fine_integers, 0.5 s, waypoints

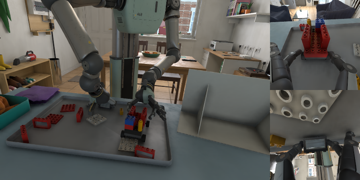R 311 -353 27, -49 46 -74, -71 -70 3, 58, tips 0 -38 145, 23 89 140, 0 38 147, -23 77 145. L 504 -274 48, 62 -65 -44, -74 -67 -7, 76, tips 0 48 145, 23 -101 130, 0 -46 147, -23 -102 129. Base. Camera 984 -638 410, -76 52 -38, 54 84 6
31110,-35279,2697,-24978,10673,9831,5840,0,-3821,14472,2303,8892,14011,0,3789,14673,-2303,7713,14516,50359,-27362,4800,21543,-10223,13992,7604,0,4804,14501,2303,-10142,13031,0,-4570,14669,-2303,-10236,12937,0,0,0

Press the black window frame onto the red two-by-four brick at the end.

31494,-35638,2527,-24991,10680,9809,4309,0,-2828,14359,2303,8917,14012,0,2157,14462,-2303,7721,14509,50343,-27392,4792,21557,-10227,13974,4617,0,4216,14462,2303,-10300,12878,0,-3331,14626,-2303,-10228,12945,-15,7,0
